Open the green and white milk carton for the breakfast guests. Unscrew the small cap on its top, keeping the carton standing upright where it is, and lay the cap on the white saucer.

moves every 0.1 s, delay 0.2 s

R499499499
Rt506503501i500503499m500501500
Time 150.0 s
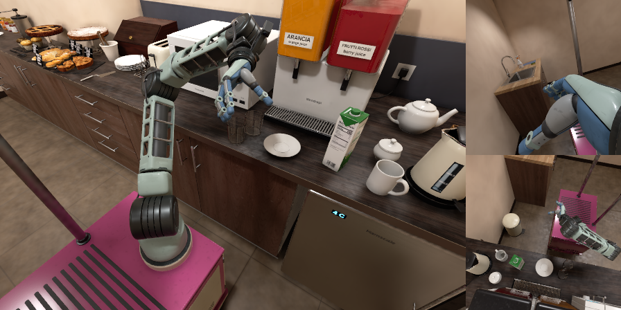C542 R509553349544550425417490445081t513490603i518589604m503590605r489590602l476588586e433589448

Rt531522501i501508497m500508499r500503499
Rt549548489i503521488m500521494r499511496l498504498
Rt544570472i504527481m500528489r497524487l495508494
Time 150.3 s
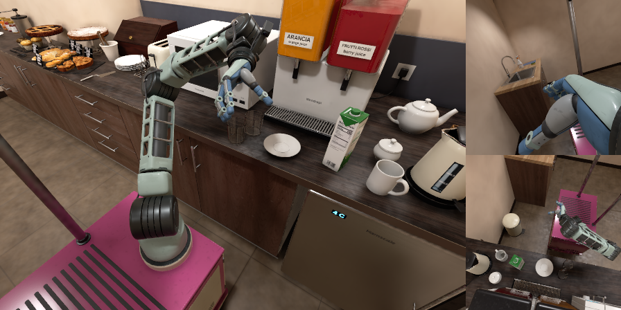C542 R508553349544550425417490445081t513490603i518589604m503590605r489590602l476588586e433589448

Rt512577460i504524481m500526486r496526483l492513488
Rt491556467i502514486m500519486r497519486l492513488
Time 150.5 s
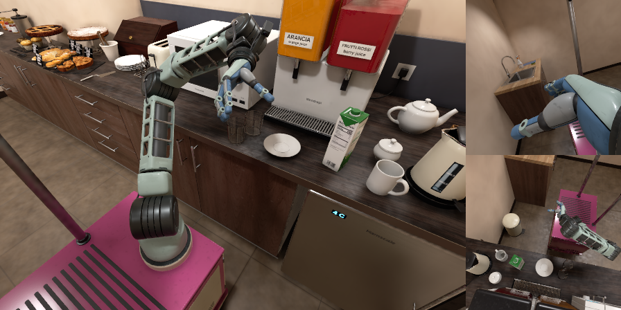C542 R508553349544550425417490445078t540507604i519596601m503598604r489593601l476588585e433589448

Rt483531481i501505494r498510490l494511489
Rt487511495m501506494r499505495l497505494
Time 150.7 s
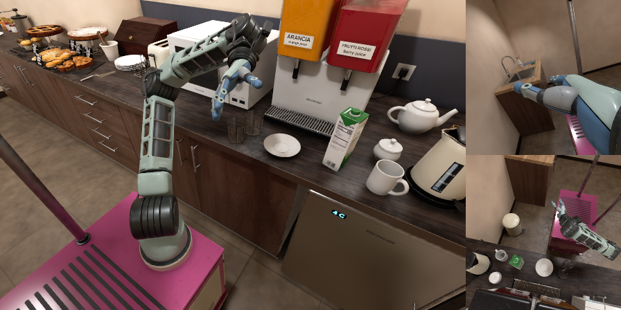C542 R508553349544550425417490445049t567555581i521615588m503617596r487611592l472593582e433589448

Rt492504499i500500499
Rt495502500i500500499r500501499
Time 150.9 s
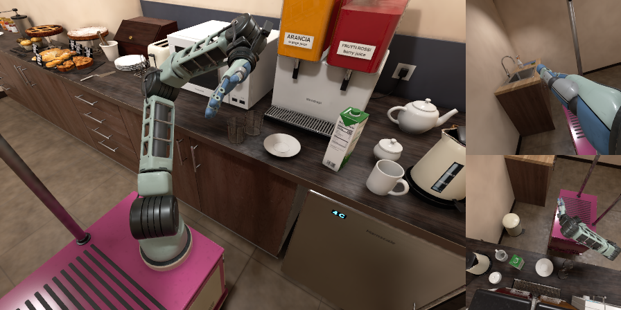C542 R508553349544550425417490445028t555582565i522619584m503626588r486619585l468601574e433589448

R499498499l499501498
R498497499501499500500t499501499i501504496
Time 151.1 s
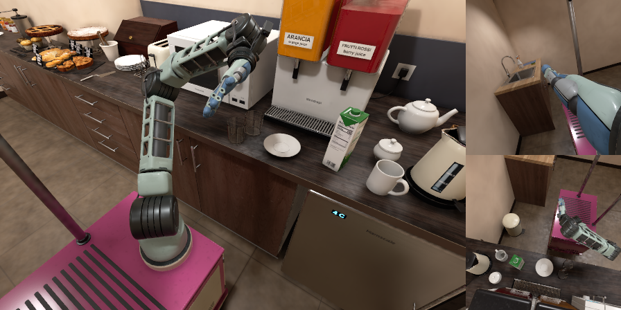C542 R508553349544550425417490445025t549586563i522618585m504628586r485622582l467602573e433589448

R496495498501498500500
R495493498501497499500e489493494
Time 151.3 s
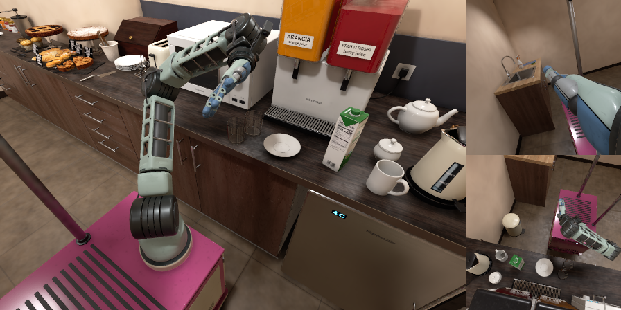C542 R508553349544550425417490445023t547587563i522616586m504628586r485622582l467602574e433589448

R494492498501497499500e485490492
R493491497502496500500i500500499e484489490
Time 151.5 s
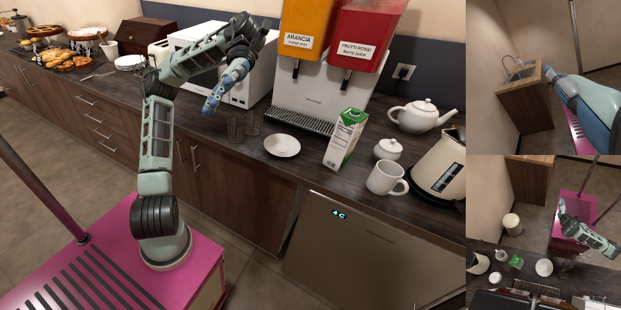C542 R508552349545550426418491444024t547587563i522619584m504628586r485621582l467601574e432588447

R493489496502496500500e483488489
R492488495502495500500e481486486
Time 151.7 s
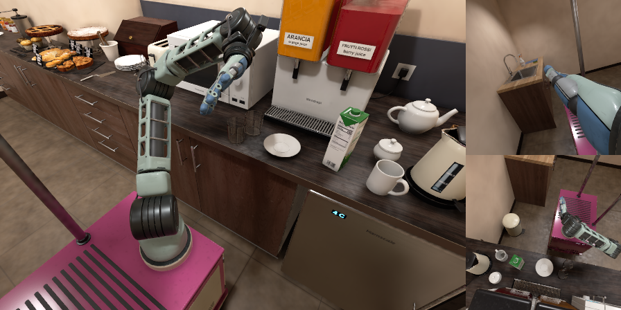C542 R507551349547550427419492442024t546587562i523620583m504628586r485621582l467601574e429586446

R492488494503494500500i500500499e479485484
R491486493503494500500i500500499e478484482
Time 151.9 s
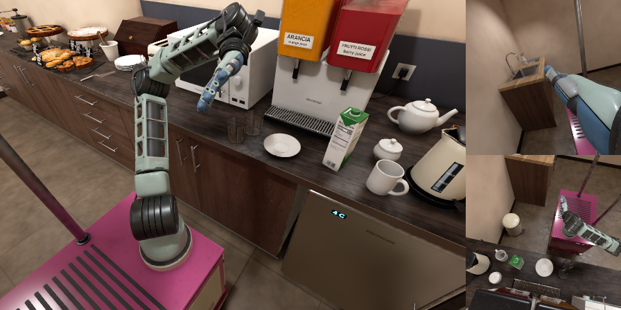C542 R506548349549551430421493439024t546587562i522618584m504628586r485621582l467601574e425583443

R492485491503494500500i500503496e477482479
R492486490504493500500e476482476
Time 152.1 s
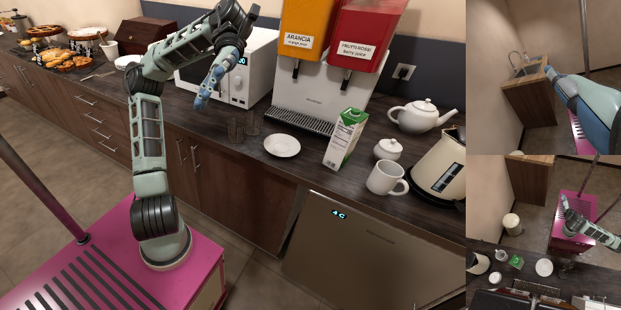C542 R504546348552553433424494436023t546587562i522617585m504628586r485621582l467601574e420580440

R493486488504492500500e476481473
R494486486504492500500e477480470
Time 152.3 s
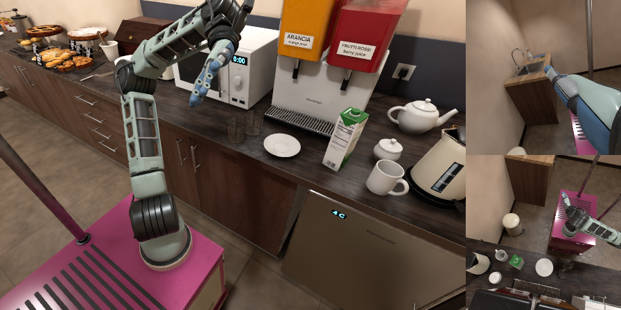C542 R503543346555554437427495432023t546587562i522616587m504628586r485621582l467601574e416576435

R496487484504492501500e478479467
R498488482504492502500e480479465
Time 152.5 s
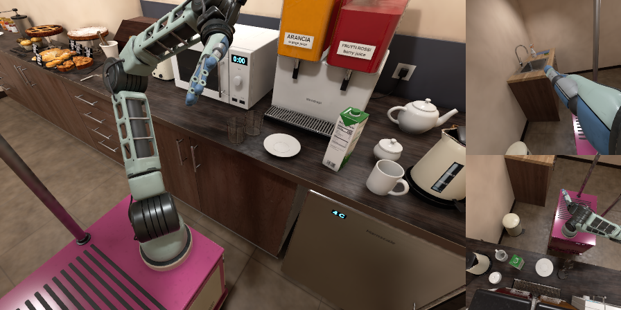C542 R501540344559556442431497428023t546587562i522618585m504628586r485621582l467601574e410572430

R500488480504491502500e482479461
R503489479504491502500e485479459
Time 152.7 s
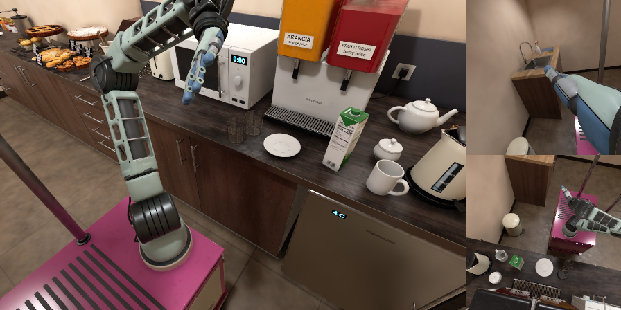C542 R501538341562558447435499424023t546587562i522618585m504628586r485621582l467601574e406568423

R507491478504491503500e488479457
R511493477504491504500e492479455
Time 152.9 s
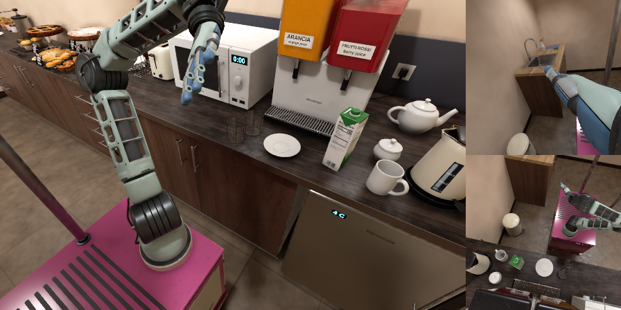C542 R501535337564561453441501420023t546587562i522618585m504628586r485621582l467601574e401563414

R514496478504491504500e496480456
R518498478504490505500e500481455
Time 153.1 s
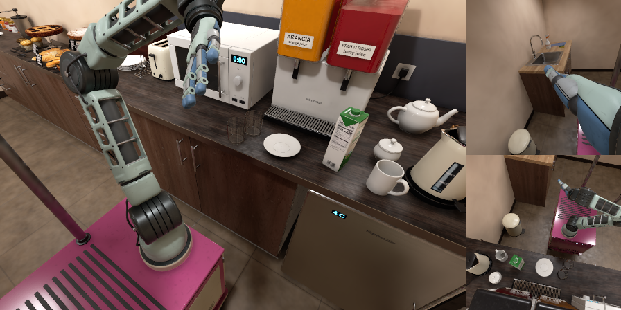C542 R503533333566564460446502416023t546587562i522618585m504628586r485621582l467601574e399558405

R522499479503490505500e505482455
R527502481503490506500e509483455
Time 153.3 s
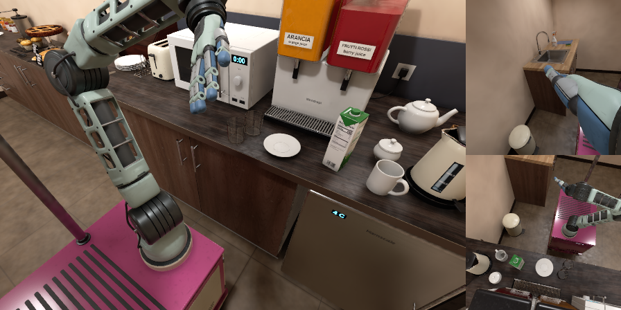C542 R506533328566567466452503412023t546587562i522618585m504628586r485621582l467601574e398554395

R530504484502491506500e514484457
R533507486502491507500e519485460
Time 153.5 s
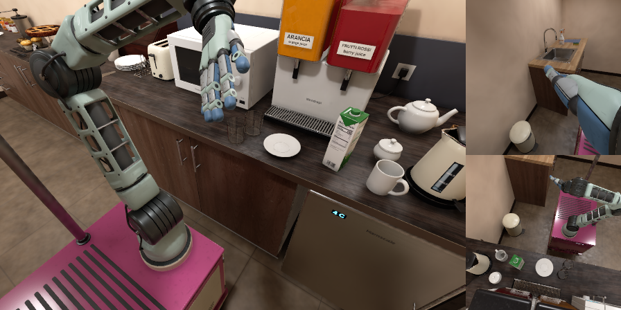C542 R511533324565571473459503409023t546587562i522618585m504628586r485621582l467601574e399550385

R536509490501490507500e523487463
R540511494500490507500e527488465
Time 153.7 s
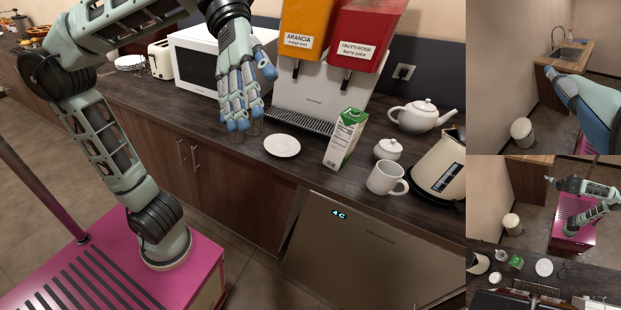C542 R517534321563574479465503406023t546587562i522618585m504628586r485621582l467601574e402546375

R543513498500490508500e531489468
R543515502499491508500e534491474
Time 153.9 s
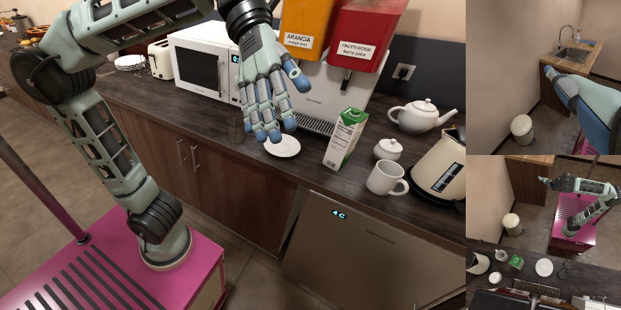C542 R525536319560578484472502404023t546587562i522618585m504628586r485621582l467601574e407543367

R543516507498491508500e535493479
R545518512497490509500e538494483
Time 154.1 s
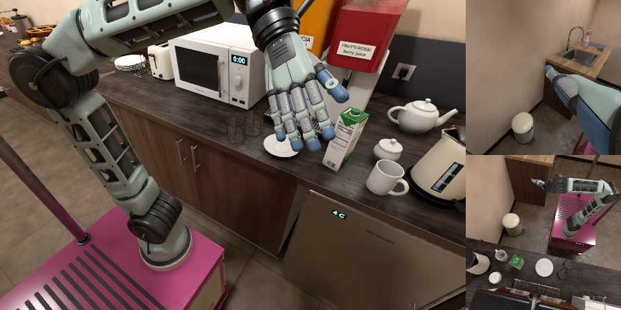C542 R535539319556582488480500402023t546587562i522618585m504628586r485621582l467601574e414541360

R544519517496490508500e538496488
R544520522496490508500e539498492
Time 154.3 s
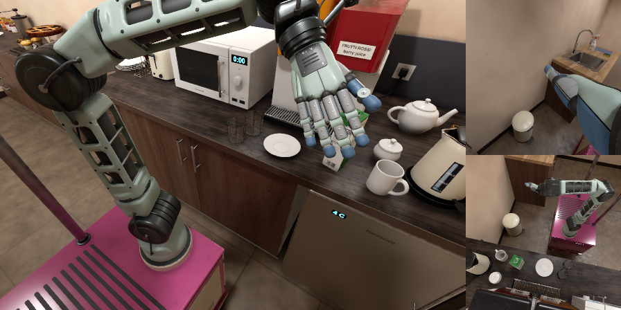C542 R544543320552585491486498401023t546587562i522618585m504628586r485621582l467601574e422539355

R541520526495491508500e539499497
R539520529494491508500
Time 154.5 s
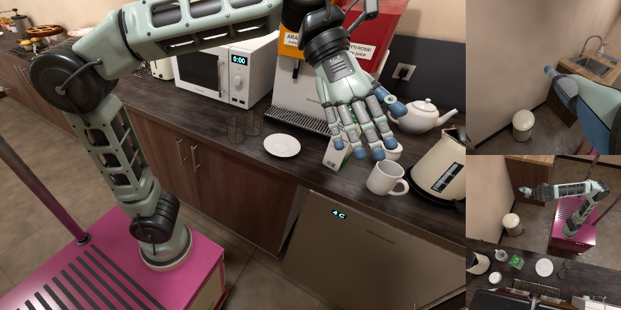C542 R554548324546588492494494400023t546587562i522618585m504628586r485621582l467601574e430538352

R537521533494491507500
R534520535494491507500
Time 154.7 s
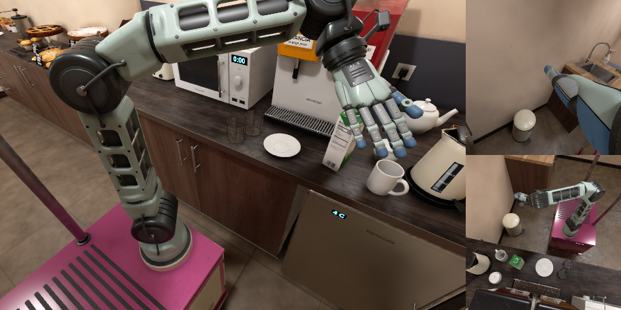C542 R563552330541591492502490400023t546587562i522618585m504628586r485621582l467601574e439538351

R530519537493492506500
R528519540492492505500e530505518
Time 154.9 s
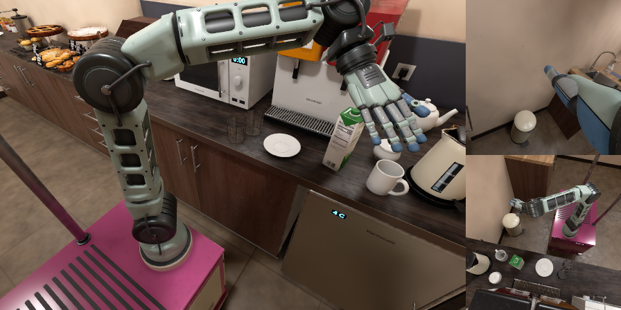C542 R572557337536593490509486401023t546587562i522618585m504628586r485621582l467601574e447538353

R525518541492492505500e527506522
R523517545492491505500e526507524
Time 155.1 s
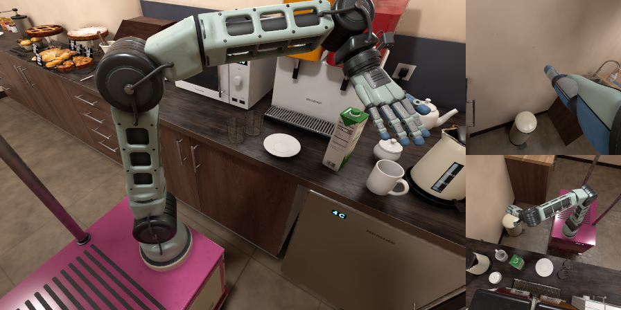C542 R579562345532594487516481403023t546587562i522618585m504628586r485621582l467601574e455539355

R520517544492492505500e523507524
R515514540492493504500e518507523
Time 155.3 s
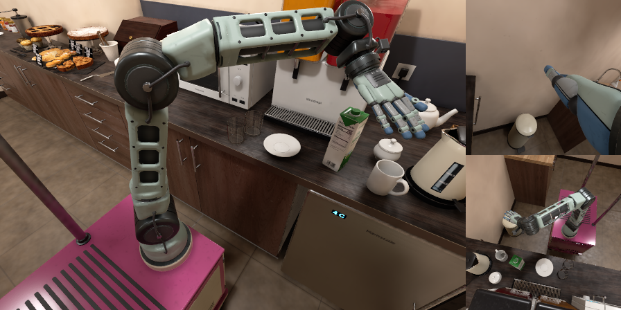C542 R584566354530594484523477405023t546587562i522618585m504628586r485621582l467601574e460541360

R513514541492493503500e516508523
R510512538493493502500e513507522
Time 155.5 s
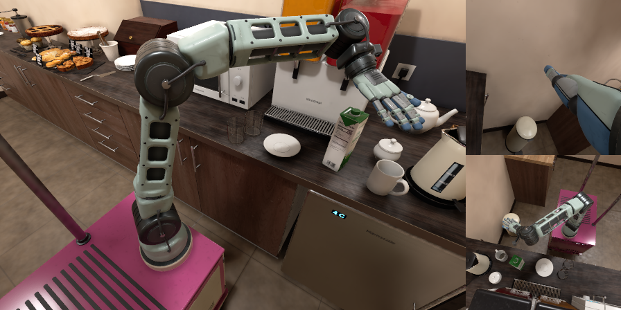C542 R589570363527594480529472409023t546587562i522618585m504628586r485621582l467601574e466542365

R508511537493494502500e511507522
R506510535493494502500e509508522
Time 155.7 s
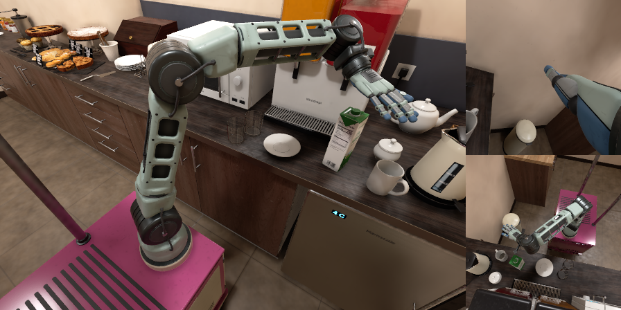C542 R592573372526593475535467412023t546587562i522618585m504628586r485621582l467601574e469544370

R504509533494495501500e507507521
R502507530495495501500e505507519
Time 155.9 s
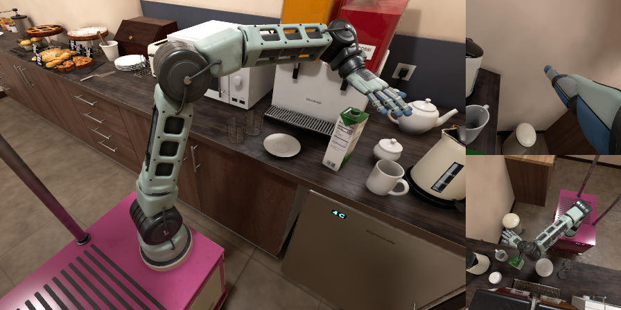C542 R594576380525592471540463416023t546587562i522618585m504628586r485621582l467601574e472546375

R502507527495496501500
R501505522496497501500
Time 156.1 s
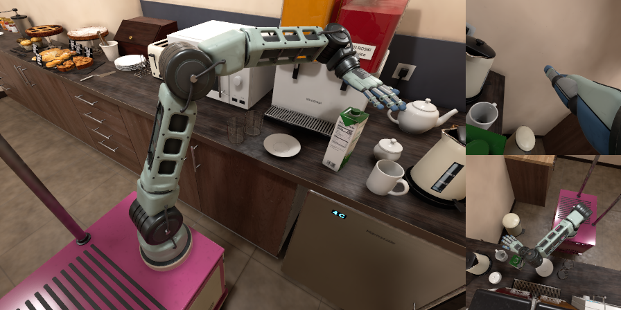C542 R595578388525591468543460419023t546587562i522618585m504628586r485621582l467601574e473547379

R500504519496497500500
R498503516497497500500
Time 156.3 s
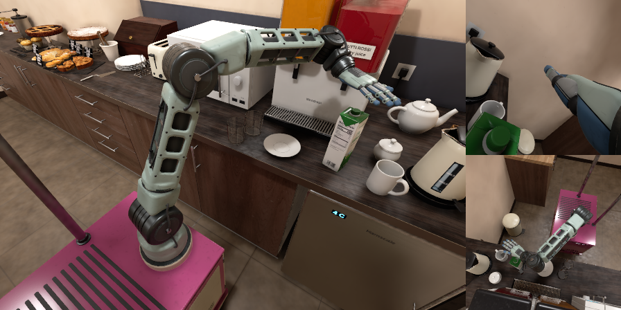C542 R596580394526590465546457423023t546587562i522618585m504628586r485621582l467601574e475549383

R498502513498498500500e499503510
R499500508499499500500
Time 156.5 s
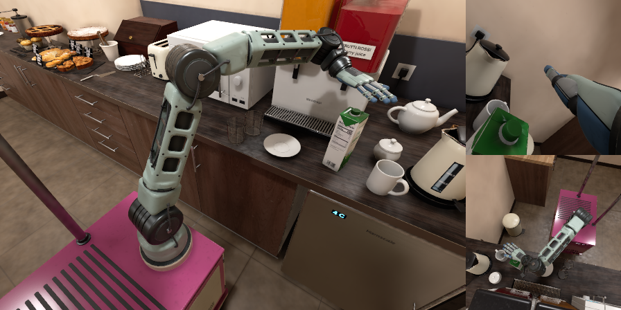C542 R596581398526589463548455425023t546587562i522618585m504628586r485621582l467601574e475550386

R499500504499499500500
R499499500
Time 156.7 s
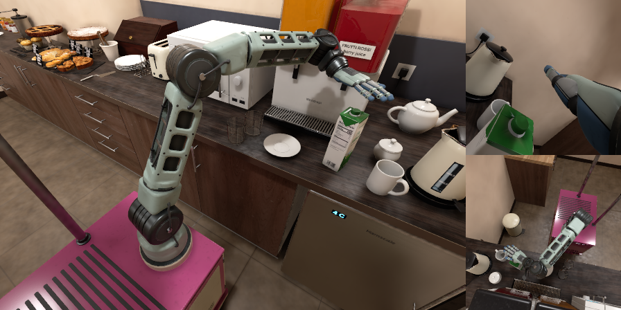C542 R596582401527589462550453427023t546587562i522618585m504628586r485621582l467601574e475550388

hold
hold
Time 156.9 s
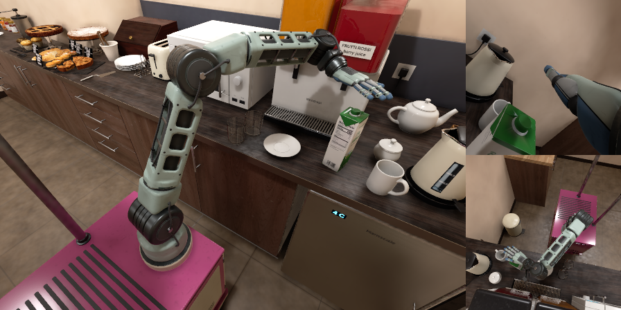C542 R596582402527588461550453427023t546587562i522618585m504628586r485621582l467601574e475551389

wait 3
R497497499
hold
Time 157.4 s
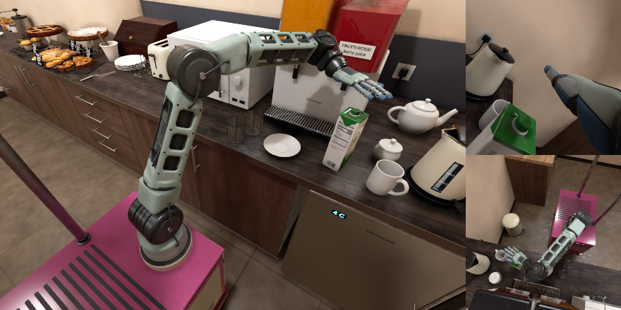C542 R596582403527588461550453428023t546587562i522618585m504628586r485621582l467601574e475551389

hold
hold
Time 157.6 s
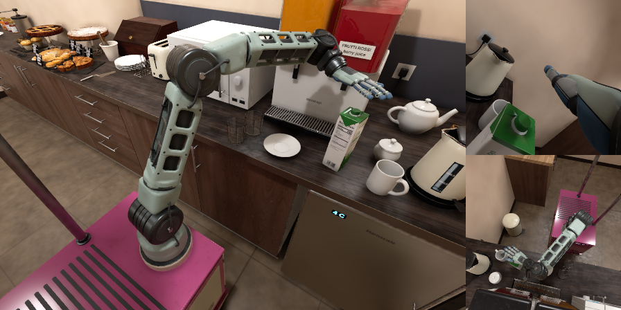C542 R596582402527588461550453428023t546587562i522618585m504628586r485621582l467601574e475550389

R503505497500501500500
R507512495500503500500
R511520494500504500500
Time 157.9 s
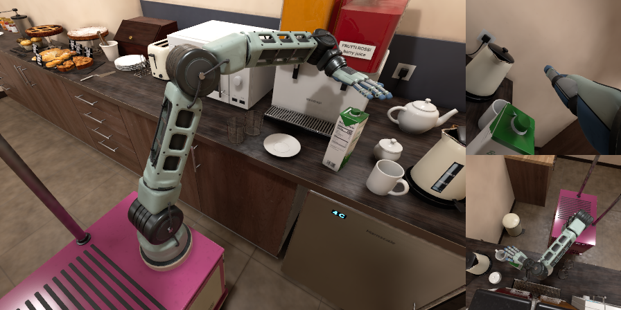C542 R596582402527588461550453428023t546587562i522618585m504628586r485621582l467601574e475550388

R512525494500505500500
R509530495500505500500
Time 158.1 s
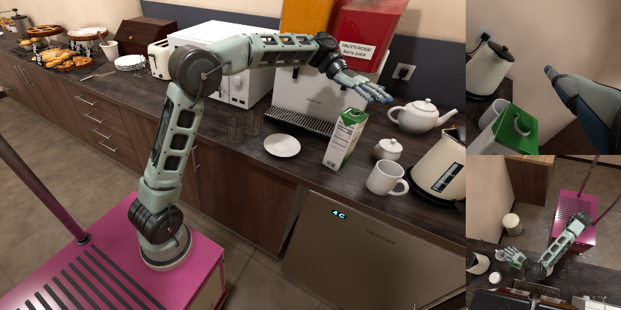C542 R598585401526588461549453426023t546587562i522618585m504628586r485621582l467601574e477551390

R504530498500504500500
R500522499500503500500
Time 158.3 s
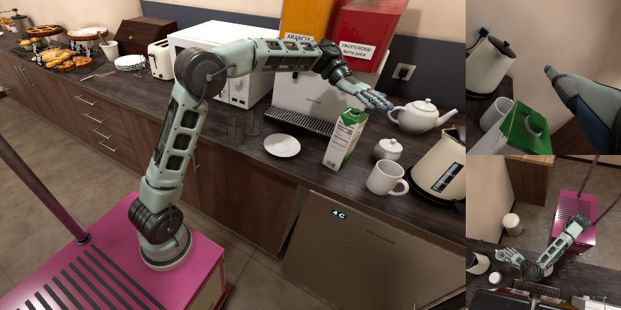C542 R601591400524588460546453425023t546587562i522618585m504628586r485621582l467601574e480554392

R498515500500502500500
R498509500
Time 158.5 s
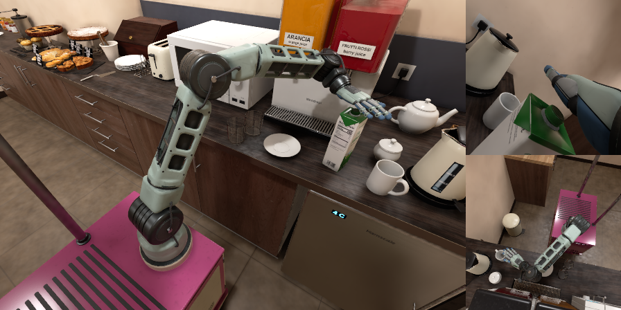C542 R602598400523588459544453423023t546587562i522618585m504628586r485621582l467601574e482555394

R499506500
R499505500
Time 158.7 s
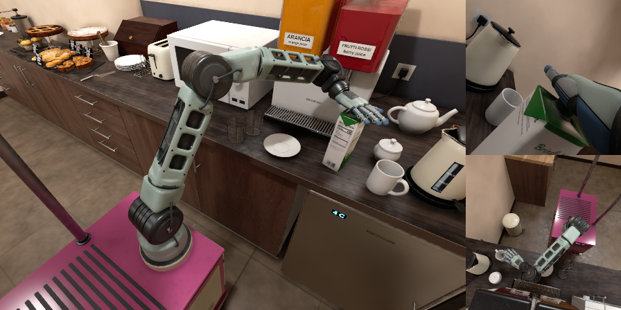C542 R602601400522588458543453423023t546587562i522618585m504628586r485621582l467601574e483556395

R500505500
R501507500
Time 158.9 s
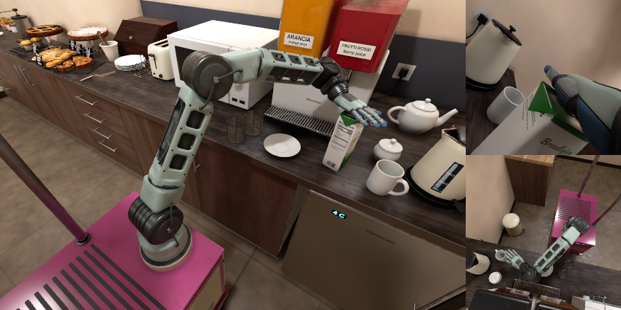C542 R602603400522588459542453423023t546587562i522618585m504628586r485621582l467601574e483556395

R501510500500501500500
R501513500
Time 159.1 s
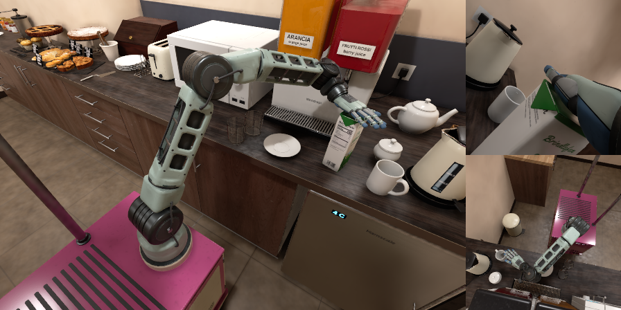C542 R602604400522588459542453423023t546587562i522618585m504628586r485621582l467601574e483556395

R502516501
R503519501
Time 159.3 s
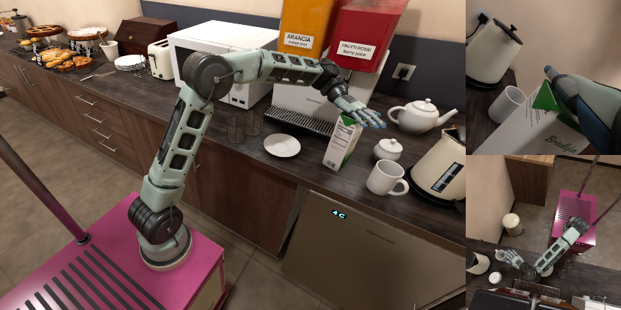C542 R602604400523588459542453422023t546587562i522618585m504628586r485621582l467601574e484557396

R503520500
R503521500
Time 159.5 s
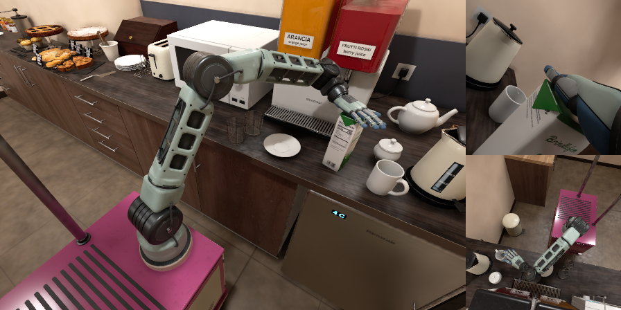C542 R602604400523589459542454422023t546587562i522618585m504628586r485621582l467601574e484557396

hold
hold
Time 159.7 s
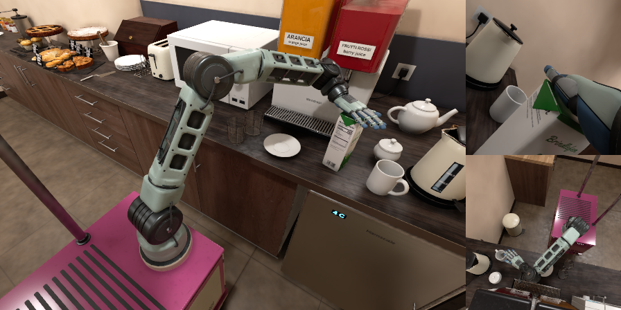C542 R602604400523589460542454422023t546587562i522618585m504628586r485621582l467601574e484557396

R503523500498497500500
R503524501498494500500
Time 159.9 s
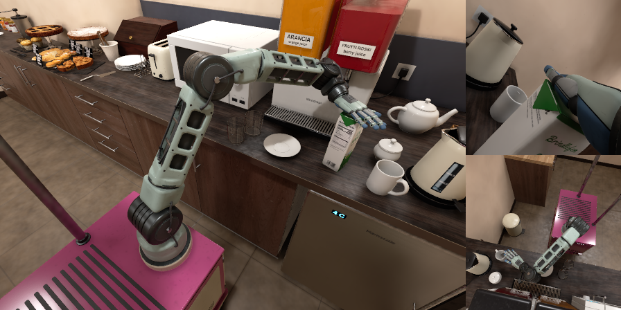C542 R602604400522589460542454421023t546587562i522618585m504628586r485621582l467601574e484557396

R503524502498490500500
R504524503497486500500
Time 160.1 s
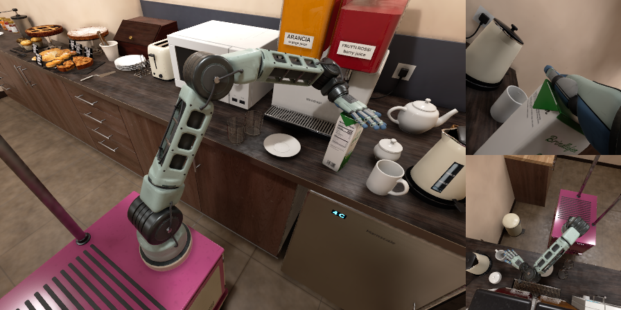C542 R602604400523589461543454422023t546587562i522618585m504628586r485621582l467601574e484557395

R505524503497482500500
R505524504497479500500
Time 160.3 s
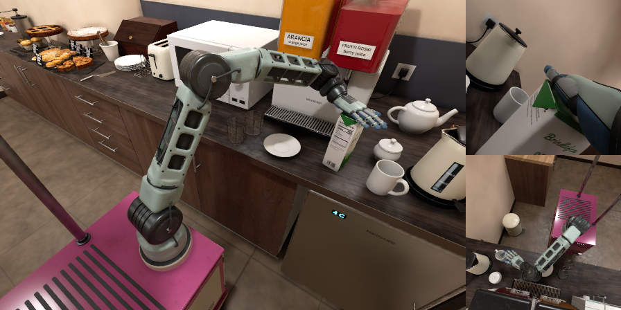C542 R603604401526589463548455425023t546587562i522618585m504628586r485621582l467601574e482555394

R504524504498477499500
R504524504498477499500
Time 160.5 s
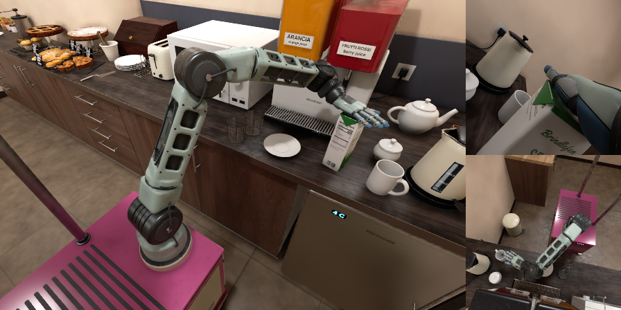C542 R603604401530589466557454432023t546587562i522618585m504628586r485621582l467601574e479553390

R504524504498477499500t499501500
R504524505498477499500
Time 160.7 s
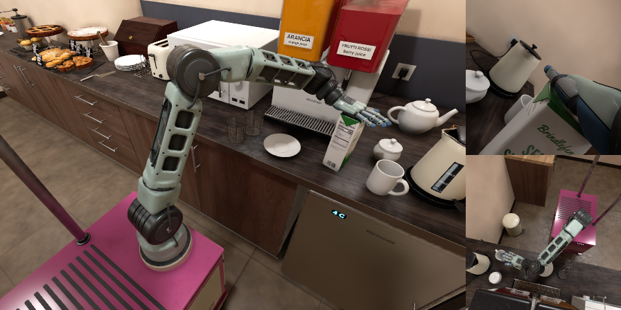C542 R604604402536589471567454442023t546587562i522618585m504628586r485621582l467601574e475550386

R503524504498477499500t499500500
R504524504498477499500t501500500
